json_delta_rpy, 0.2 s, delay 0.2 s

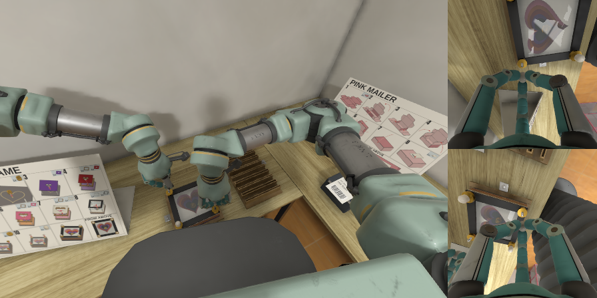R 345 -27 131, 0 0 -100, -100 -3 0, 9, tips 0 -11 146, 11 6 147, -12 7 146. L 436 130 130, 0 0 -100, -81 -58 0, 11, tips 0 14 146, 12 -6 146, -11 -6 146. Base. Camera 103 -13 668, 63 -11 -77, -17 -98 0

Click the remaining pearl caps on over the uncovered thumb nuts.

{"right": {"position": {"x": 0.7, "y": -0.2, "z": -19.6}, "rotation": {"roll": -0.6, "pitch": -0.3, "yaw": 0.0}, "grip": 0.00}, "left": {"position": {"x": 0.5, "y": 0.0, "z": -19.2}, "grip": 0.00}}
